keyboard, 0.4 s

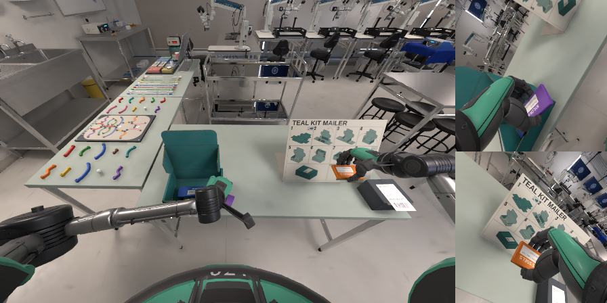R 423 444 327, 1 100 9, 1 -9 100, 50, tips 14 13 124, 21 78 125, 4 78 125, -12 78 122, -28 74 109. L -28 514 254, -20 97 10, -40 1 -92, 47, tips 15 -16 124, 21 -80 125, 3 -77 125, -13 -72 122, -27 -74 110. Base. Head 0 45. Camera 1425, 0 73 69, 100 0 0

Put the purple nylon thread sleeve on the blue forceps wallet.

R> x15 thumb 2 0 0 L> a53 r1 w8 q16 x15
